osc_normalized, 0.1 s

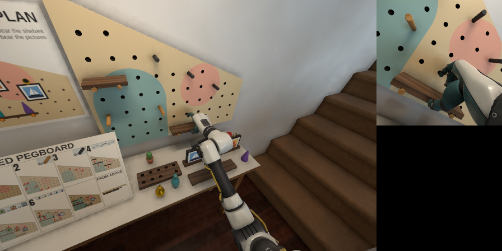R 642 -297 213, 75 8 -65, 66 0 75, 44, tips 15 7 124, 15 88 126, 6 44 74, -10 40 66, -21 39 60. Base. Head -24 31. Camera 134 -40 638, 71 -34 -61, -40 -91 5

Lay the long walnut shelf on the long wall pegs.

[-0.042, 0.003, 0.018, 0.000, 0.000, 0.000, 0.09, 0.000, 0.000, 0.000, 0.000, 0.000, 0.000, 0.000, 0.000, 0.000, 0.000, 0.000, 0.000, 0.000, 0.000, 0.000, 0.000, 0.000, 0.000, 0.000, 0.000]
